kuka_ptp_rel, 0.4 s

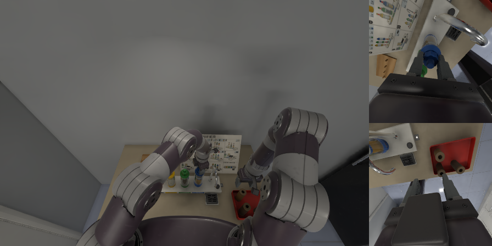R joints 23 27 29 116 -1 8 -22, 333 -304 273, 0 0 -100, 0 -100 0, 59. L joints -36 53 25 69 1 35 143, 437 -90 228, -1 0 -100, -96 -29 1, 36. Torso joints 987. Base. Camera 25 -2 1016, 71 1 -70, 1 -100 0

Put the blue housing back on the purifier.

L: PTP_REL {A1 0.07, A2 2.63, A3 0.10, A4 -1.69, A5 0.02, A6 -1.03, A7 -0.10}
L: GRIP(0.0)
